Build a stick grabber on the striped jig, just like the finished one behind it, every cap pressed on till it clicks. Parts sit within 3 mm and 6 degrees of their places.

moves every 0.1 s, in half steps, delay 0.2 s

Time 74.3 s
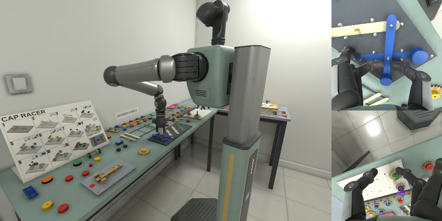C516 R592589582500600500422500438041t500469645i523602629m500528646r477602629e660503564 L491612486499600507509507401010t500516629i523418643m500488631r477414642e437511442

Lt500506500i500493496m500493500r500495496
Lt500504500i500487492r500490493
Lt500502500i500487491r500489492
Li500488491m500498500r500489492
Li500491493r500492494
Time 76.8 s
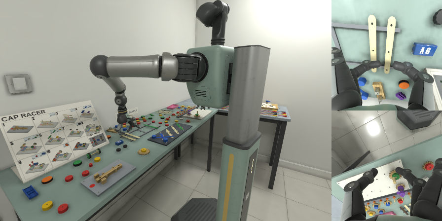C516 R592589582500600500422500438041t500469645i523602629m500528646r477602629e660503563 L432608491504600505443507418024t500522629i523399631m500480631r477397629e433500421

hold
L501508498
L501518496
L501526496
L501528498
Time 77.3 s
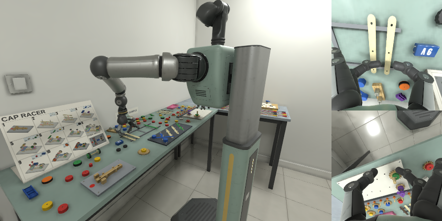C516 R592589582500600500422500438041t500469645i523602629m500528646r477602629e660503563 L432610491504600505443507418024t500522629i523399631m500480631r477397629e433502422

L501522498
L501512498
hold
L501500496
hold
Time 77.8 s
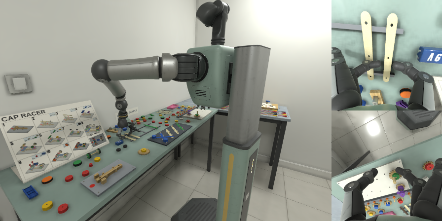C516 R592589582500600500422500438041t500469645i523602629m500528646r477602629e660503563 L432615491504600506443507418024t500522629i523399631m500480631r477397629e433504423

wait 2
Lt500498500i500498498m500502500
Lt500495500m500505500
Lt500495500
Lt500496500m500505500
Lt500497500m500505500
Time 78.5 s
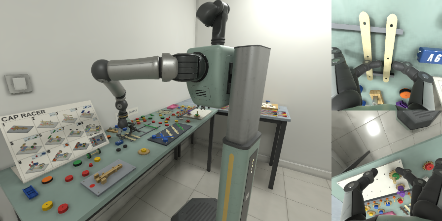C516 R592589582500600500422500438041t500469645i523602629m500528646r477602629e660503563 L432615491504600506443507418018t500519629i523400631m500483631r477397629e433504423

Lt500497500m500505500
Lt500501499m500501499
Lt500499498i500499499m500504497r500503503
L499498497t500498498i500503502r500506505
L501488498t500497499i500505504m500505498r500506505
L503474499500502500500t500497499i500505504r500506505
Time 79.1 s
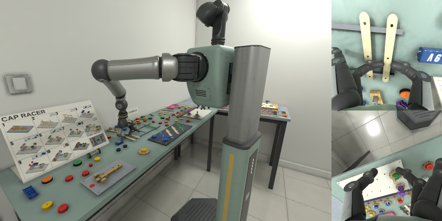C516 R592589582500600500422500438041t500469645i523602629m500528646r477602629e660503563 L432615491504600506443507418012t500517629i523401632m500488630r477398630e433504423

L510452501500514500500t500497499i500502502r500506505
L526432504502532501500i500501501m500503499r500506505
L558432508502560501500t500497499e502452507
L589440511500586500500m500504499r500502501
L612458516498598499500
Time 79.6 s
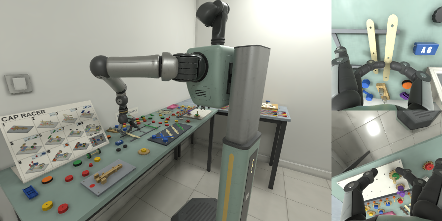C516 R592589582500600500422500438041t500469645i523602629m500528646r477602629e660503563 L439602492505600505424507436009t500516628i523408638m500489630r477408638e433496421

L628476519498602499500
L636490519500604500500t500497499r500504502e520476584
L635496519501602498500
L633498516501602498500r500505503
L631498515500602500500m500505498r500505503
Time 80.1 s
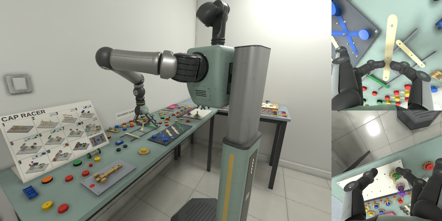C516 R592589582500600500422500438041t500469645i523602629m500528646r477602629e660503563 L469596496506600499402506516008t500515629i523408638m500489630r477411639e437489440

L623502515500602500500
L607506514501596498500e560492598
L587522510501588498500
L565536507500576500500
L541540504501552498500
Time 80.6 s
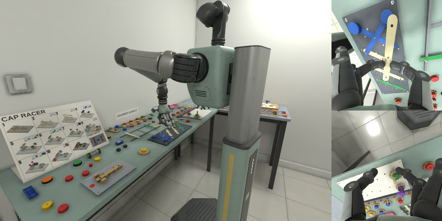C516 R592589582500600500422500438041t500469645i523602629m500528646r477602629e660503564 L502597501503600494456507590008t500515629i523408638m500490631r477416643e452488467

L521536500501530498500
L507524498502514501500
L503510497
L501504496
hold
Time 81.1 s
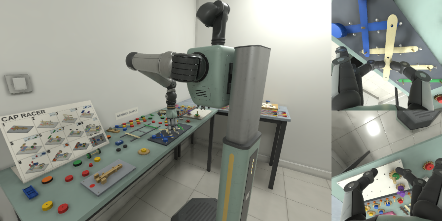C516 R592589582500600500422500438041t500469645i523602629m500528646r477602629e660503564 L510606502500600493490507599008t500515629i523408638m500490631r477417643e457493475

hold
L497504497500498500500
L495508496
L497510497500498500500
L499510497
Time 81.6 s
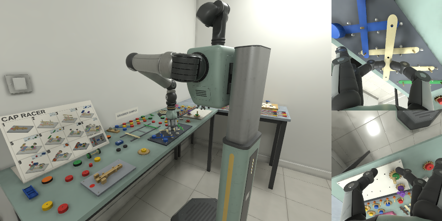C516 R592589582500600500422500438041t500469645i523602629m500528646r477602629e660503564 L509608502500600493489507599008t500515629i523408638m500490631r477417643e457494475

L499508496
hold
L501500498
hold
hold
hold
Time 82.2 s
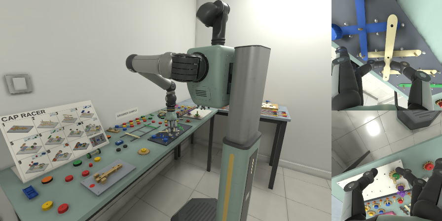C516 R592589582500600500422500438041t500469645i523602629m500528646r477602629e660503564 L509610501500600493489507599008t500515629i523408638m500490631r477417643e457495475

hold
L501500498
L501502498
L499502497
L499502497
hold
L501500496
L503500497
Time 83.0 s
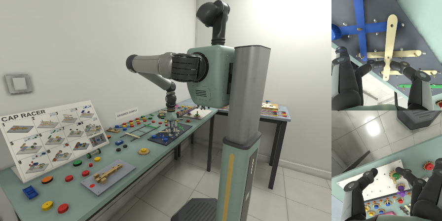C516 R592589582500600500422500438041t500469645i523602629m500528646r477602629e660503564 L509610502500600493489507599008t500515629i523408638m500490631r477417643e457496475

L503500499
L500500500
L499502497
L499506497
L499506497
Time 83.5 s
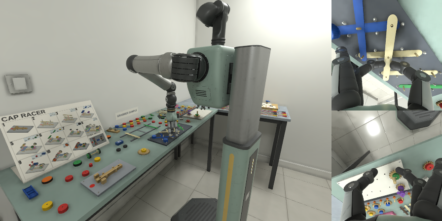C516 R592589582500600500422500438041t500469645i523602629m500528646r477602629e660503564 L509611502500600493489507599008t500515629i523408638m500490631r477417643e457496475

L499504496
L499504496
hold
L501500498
hold
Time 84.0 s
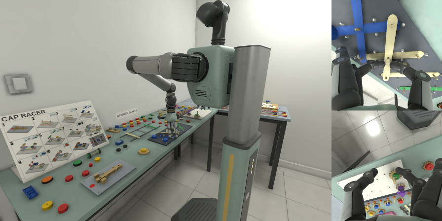C516 R592589582500600500422500438041t500469645i523602629m500528646r477602629e660503564 L509612501500600493489507599008t500515629i523408638m500490631r477417643e457497475

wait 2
Lt500498499m500502499
Lt500501500m500501500
Lm500499500
hold
Lt500502500m500498500
Lt500502500m500498500
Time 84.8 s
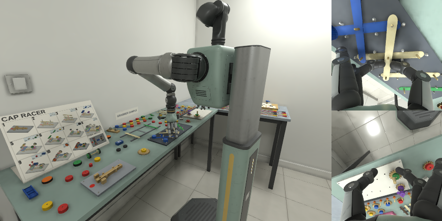C516 R592589582500600500422500438041t500469645i523602629m500528646r477602629e660503564 L509612502500600493489507599009t500516629i523408638m500489631r477417643e457497475

Lt500505500i500499499m500494500r500498499
Lt500506500i500494495m500492500r500490493
Lt500504500i500495496r500487491
Lr500487491
Li500490491r500491494
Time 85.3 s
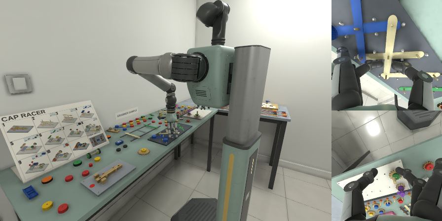C516 R592589582500600500422500438041t500469645i523602629m500528646r477602629e660503564 L509612502500600493489507599021t500521629i523408638m500483631r477412639e457497475

Lr500493495
L501494498i500492493
L501482498i500494495r500498498
L495466496500494500500i500494495
L487446496500482500500i500496496r500499499e484460478
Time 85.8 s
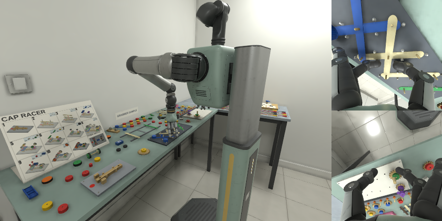C516 R592589582500600500422500438041t500469645i523602629m500528646r477602629e660503564 L509611502500600493489507599024t500522629i523403634m500480631r477398630e457496475

L465440498501458498500i500497497r500497498e473458460
L437448495500430500500
L408462494500408500500r500499499
L390480491500402500500
L376490493500398500500
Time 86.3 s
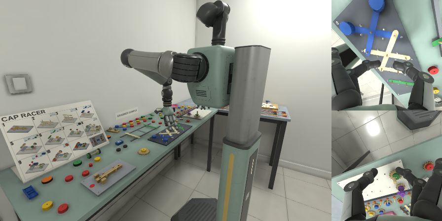C516 R592589582500600500422500438041t500469645i523602629m500528646r477602629e660503564 L499598501503600494451506587024t500522629i523398629m500480631r477398629e447488461

L377496491500398500500e458510412
L379498492500398500500e467510418
L379500492500400500500e476514430
L381504491500398500500e483518440
L394508492500400500500e490520459
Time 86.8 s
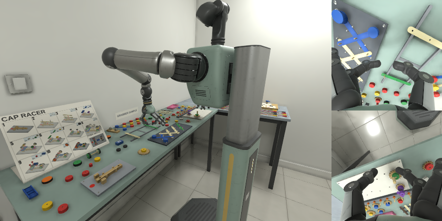C516 R592589582500600500422500438041t500469645i523602629m500528646r477602629e660502563 L466596500507600500401507507024t500522629i523397629m500480631r477398629e436491436

L410518493499406502500
L428534495499416502500
L451542495500436500500
L470538497501458503500
L487528496501476503500
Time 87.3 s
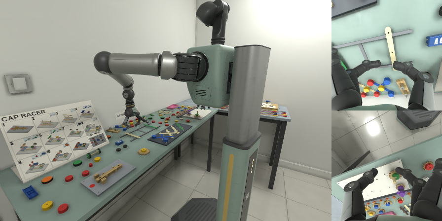C516 R592589582500600500422500438041t500469645i523602629m500528646r477602629e660502563 L441602499505600505430507428024t500522629i523397629m500480631r477398629e433499428

L497518497500490500500
hold
L501502498
hold
hold
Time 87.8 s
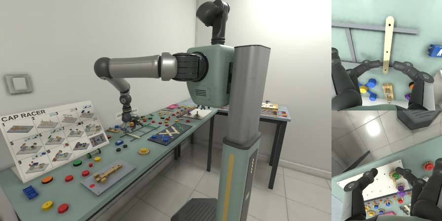C516 R592589582500600500422500438041t500469645i523602629m500528646r477602629e660502563 L438608499504600506443507418024t500522629i523397629m500480631r477398629e433502428

hold
L503506499
L504516501
L504526501
L502530501
L503522499
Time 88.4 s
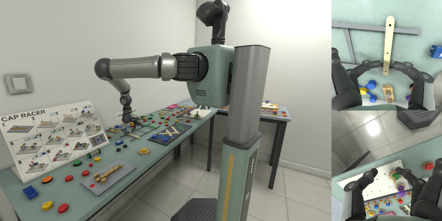C516 R592589582500600500422500438041t500469645i523602629m500528646r477602629e660502563 L438611499504600506442507419024t500522629i523397629m500480631r477398629e434504430

L501510498
hold
L501500498
hold
hold
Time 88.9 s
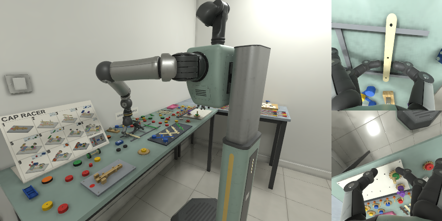C516 R592589582500600500422500438041t500469645i523602629m500528646r477602629e660502563 L438615500504600506442507419024t500522629i523397629m500480631r477398629e434506430

Lt500498500m500502500
Lt500495500m500506500
Lt500495500
Lt500496500m500506500
Lt500497500m500506500
Lt500497500m500506500
Lt500501499m500502499
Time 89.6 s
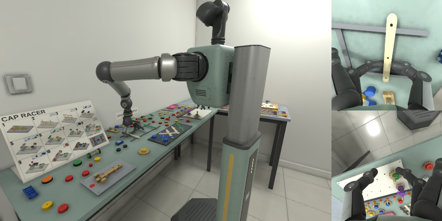C516 R592589582500600500422500438041t500469645i523602629m500528646r477602629e660502563 L438615500504600506442507419014t500518629i523397629m500486631r477398629e434506431

Lt500499498i500503503m500504497r500503502
L499498496t500498498i500506505m500505496r500506505
L501488498t500496498m500505497r500506505
L503472499500504500500i500506505m500504499r500506505e499480502
L512448502502516501500i500506505r500506505e501464498
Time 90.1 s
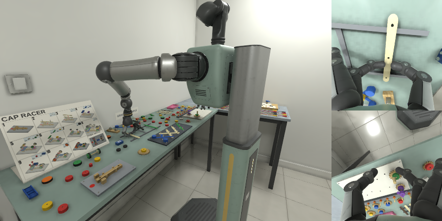C516 R592589582500600500422500438041t500469645i523602629m500528646r477602629e660502563 L438613499504600506442507419008t500517628i523403634m500490629r477403634e434505430

L532428506502534501500i500507505r500507505
L565428514500562500500t500497499
L597442519498586499500r500502501
L620460526500596500500i500504502r500502501e520464565
L631476530500598500500i500505503m500504498r500503502e527472582
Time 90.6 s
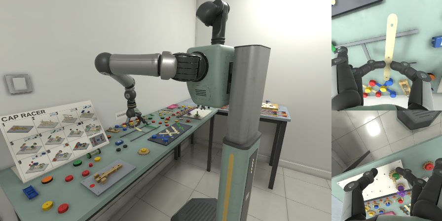C516 R592589582500600500422500438041t500469645i523602629m500528646r477602629e660502563 L452598502506600504412507452008t500516628i523410639m500490630r477411640e435495434

L637488530500598500500e539480598
L637494530500598500500i500504502r500503502
L636500527501598498500
L638500528501600498500
L628502525500600500500e581488605
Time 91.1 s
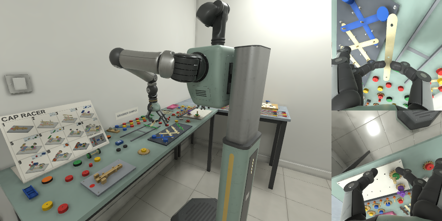C516 R592589582500600500422500438041t500469645i523602629m500528646r477602629e660503564 L489595511506600497410506543008t500516629i523416642m500490630r477414642e446489459

L614508523500596500500e584488593
L595522519501588498500e577500576
L569536513501576498500
L544542507501554498500
L524540503502532501500
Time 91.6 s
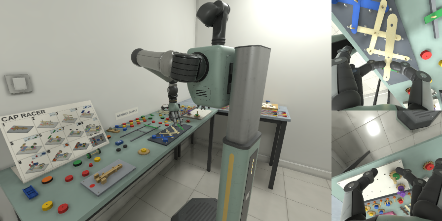C516 R592589582500600500422500438041t500469645i523602629m500528646r477602629e660503564 L517600517501600493474507596008t500516629i523417643m500490630r477414642e467488482

L508526500502514501500
L501514498
hold
L501500496501500498500
hold
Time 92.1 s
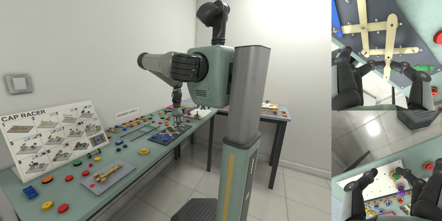C516 R592589582500600500422500438041t500469645i523602629m500528646r477602629e660503564 L520607518500600493489507599008t500516629i523417643m500490630r477414642e471492486

L501498498
hold
L499502497
L499506496
L499510496
L499510497
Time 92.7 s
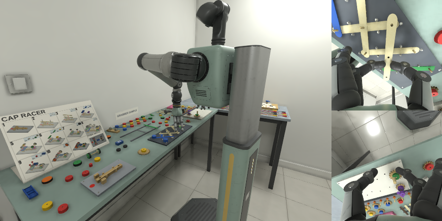C516 R592589582500600500422500438041t500469645i523602629m500528646r477602629e660503564 L521608517501600493489507599008t500516629i523417643m500490630r477414642e471493486

hold
L501502498
hold
hold
hold
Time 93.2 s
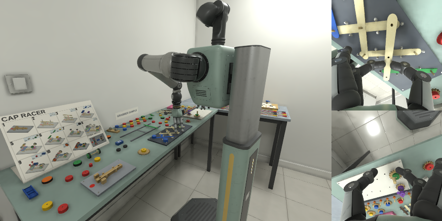C516 R592589582500600500422500438041t500469645i523602629m500528646r477602629e660503564 L521609518501600493489507599008t500516629i523417643m500490630r477414642e471494486

L499502496500502500500
L499506496
L499506497
hold
L499500497
L499500496
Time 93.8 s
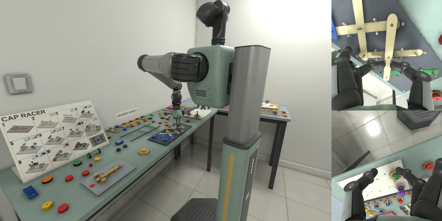C516 R592589582500600500422500438041t500469645i523602629m500528646r477602629e660503564 L520610518501600493490507599008t500516629i523417643m500490630r477414642e471495486

L501500496
L503500497
L503500499
L500500500
L499502497
L499506496
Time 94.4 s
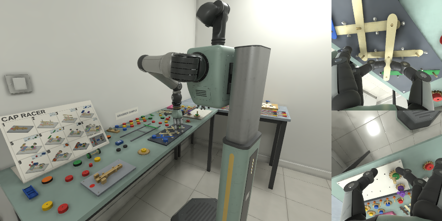C516 R592589582500600500422500438041t500469645i523602629m500528646r477602629e660503564 L521611518501600493490507599008t500516629i523417643m500490630r477414642e471495487

L499506497
L499504497
L501502498
L501502498
hold
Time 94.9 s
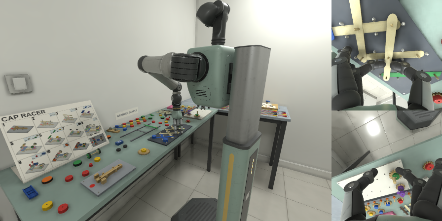C516 R592589582500600500422500438041t500469645i523602629m500528646r477602629e660503564 L520612517501600493490507599008t500516629i523417643m500490630r477414642e471496487

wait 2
Lt500499499m500502499
Lt500499500m500501500
Lt500501500m500499500
hold
Lt500502500m500498500
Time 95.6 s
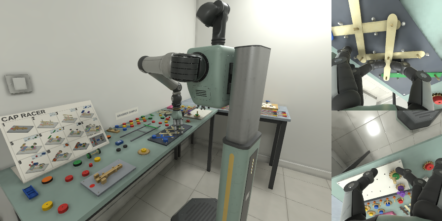C516 R592589582500600500422500438041t500469645i523602629m500528646r477602629e660503564 L520613517501600493490507599008t500516629i523417642m500490630r477414642e471497487

Lt500502500m500498500
Lt500505500i500499499m500494500r500499499
Lt500506500i500494497m500492500r500491494
Lt500504500i500488493m500493500r500489492
Lt500501500i500484489r500488492
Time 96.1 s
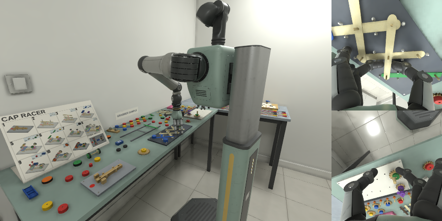C516 R592589582500600500422500438041t500469645i523602629m500528646r477602629e660503564 L520613518501600493490507599018t500521629i523415641m500484630r477412640e471497487

Lr500491493
Li500493494r500493495
L501492498i500496497
L501480498
L494464498500504500500r500499499
